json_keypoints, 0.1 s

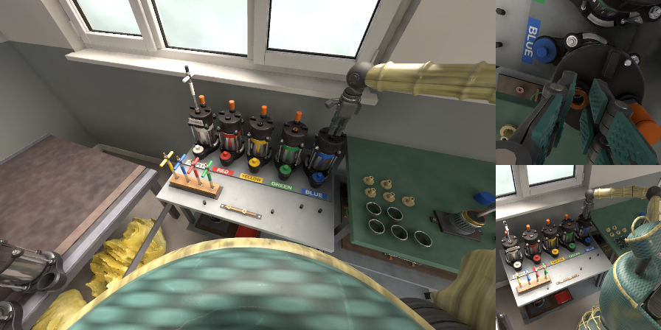R 762 -366 325, 0 0 -100, 97 -26 0, 17. Base. Camera 127 1 828, 64 2 -77, 3 -100 0
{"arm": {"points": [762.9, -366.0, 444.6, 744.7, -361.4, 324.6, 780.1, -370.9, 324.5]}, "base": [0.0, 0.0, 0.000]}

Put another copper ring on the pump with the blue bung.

{"arm": {"points": [762.0, -368.8, 434.3, 745.2, -364.7, 314.4, 777.9, -373.5, 314.3]}, "base": [-0.1, 0.0, 0.000]}
